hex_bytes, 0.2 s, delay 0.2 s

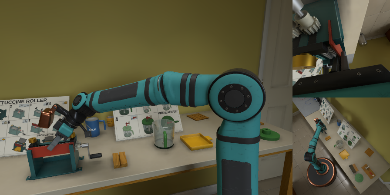R -402 347 660, -66 73 -17, 25 1 -97, 3. Base. Camera 472, -1 23 97, 100 3 0

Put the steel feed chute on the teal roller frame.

7F57F87E5800800800DF7800800800
